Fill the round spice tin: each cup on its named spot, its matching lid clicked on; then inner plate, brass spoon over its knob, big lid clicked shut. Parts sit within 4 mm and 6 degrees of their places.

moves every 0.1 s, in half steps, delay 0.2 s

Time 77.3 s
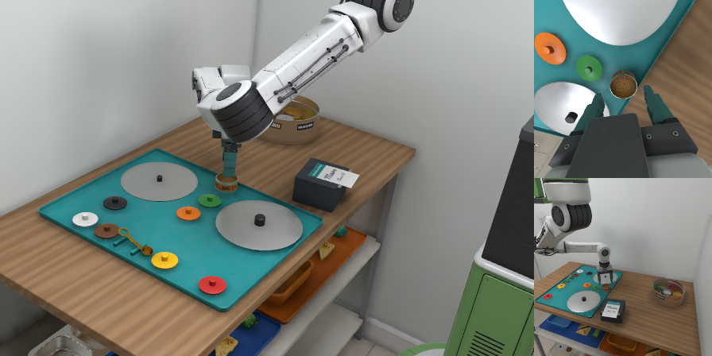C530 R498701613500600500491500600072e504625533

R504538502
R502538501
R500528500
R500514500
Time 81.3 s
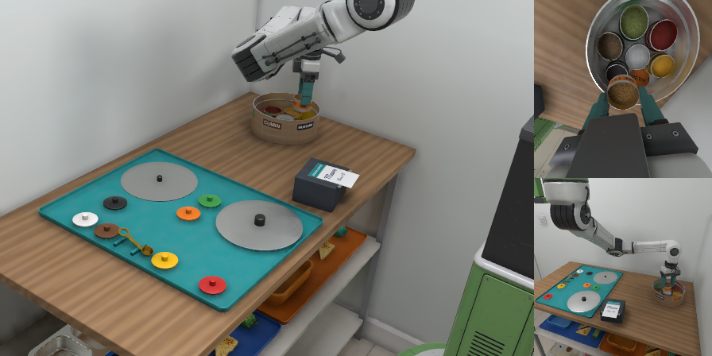C530 R550688706500600499491501600054e511631633

R510498525e513492519
hold
hold
hold
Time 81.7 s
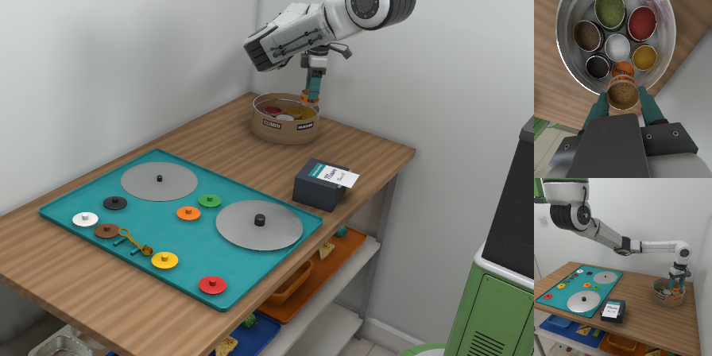C530 R553688713500600500491500600054e515629639

hold
R497512501
R496528500
R496546498
R498558499
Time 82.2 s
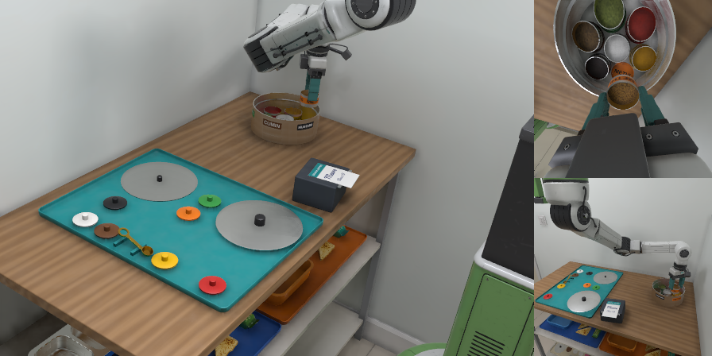C530 R553691713500600500491500600054e516630639

R503564499
R503562499e517516497
R503552499e513512500
R502542501e512510499
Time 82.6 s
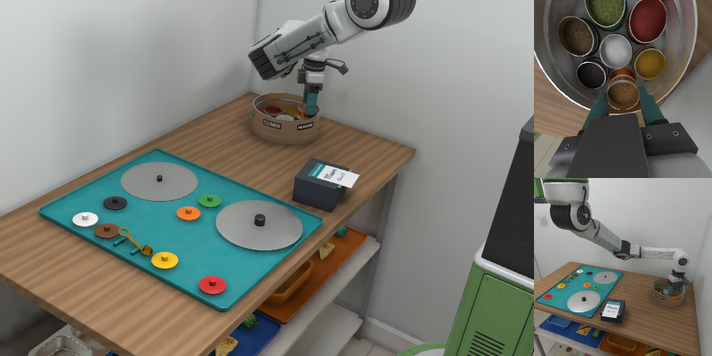C530 R553704713500600500491500600054e519635638

R503530499
R500518500500500500510
R500506500500500500505
hold
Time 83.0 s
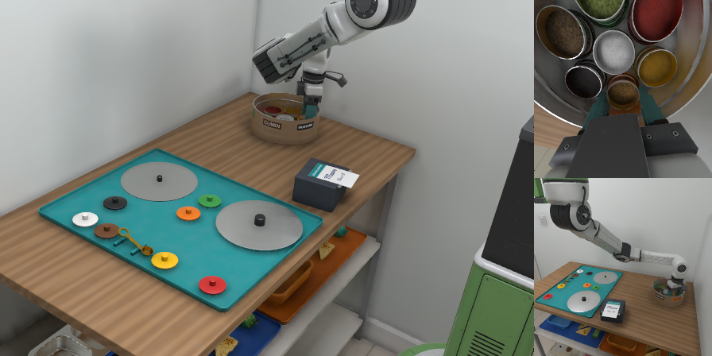C530 R553711713500600500491500600054e521637638

R500500500
hold
hold
hold
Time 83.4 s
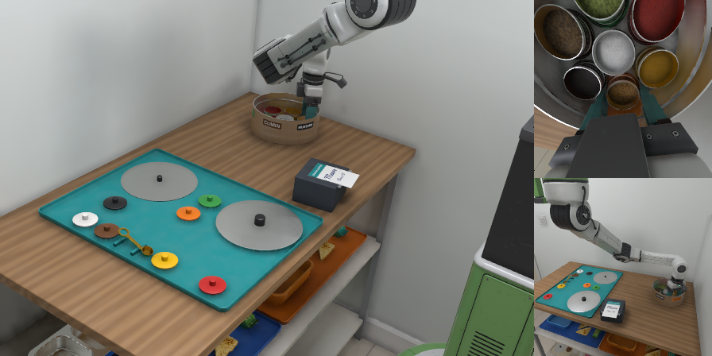C530 R553711713500600500491500600059e522637638

hold
R498482499
R495460493
R478438476
R461428457e445488458
R441440438e436494438
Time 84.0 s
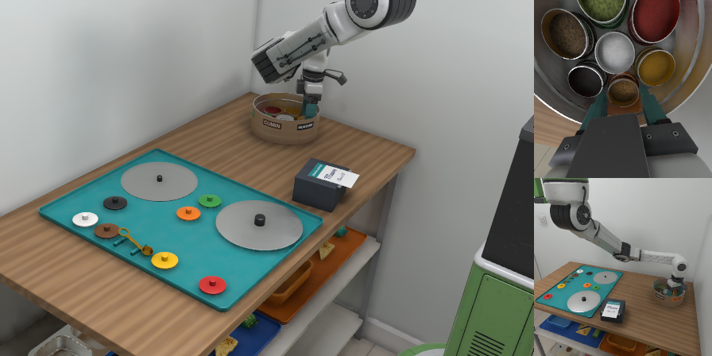C530 R552705712500600500491500600059e518636635

R429462426500500500473e438502421
R424482419e446508410
R423492416e454508407
R422498414e459506405
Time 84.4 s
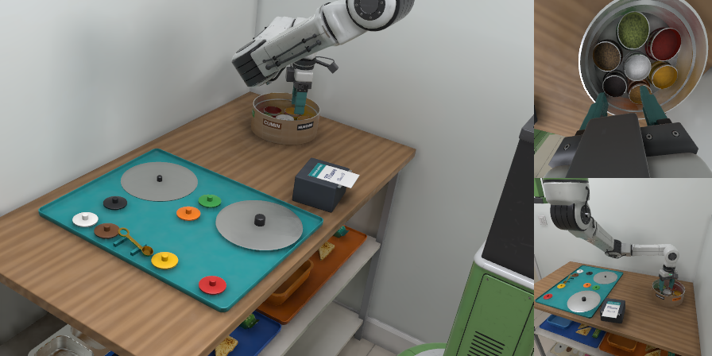C530 R539695699500600501491499600059e505636620

R421500415e465504403
R421502415e471500404
R423502416e474496406
R421500415e479492405
